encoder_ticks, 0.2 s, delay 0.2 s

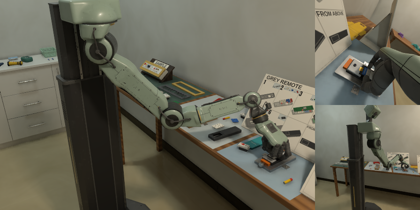R joints -54 37 71 -28 -83 56, 564 525 28, 1 8 -100, 100 -6 0, 16, tips 22 32 129, 23 79 132, 8 54 76, -13 52 67. Torso joints 572. Base. Camera 1145 -464 737, -76 51 -40, 57 82 -3
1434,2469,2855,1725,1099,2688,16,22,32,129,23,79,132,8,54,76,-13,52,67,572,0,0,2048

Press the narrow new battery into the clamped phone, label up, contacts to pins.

1434,2469,2834,1725,1116,2697,0,23,48,122,26,61,123,8,54,76,-13,52,67,572,0,0,2048
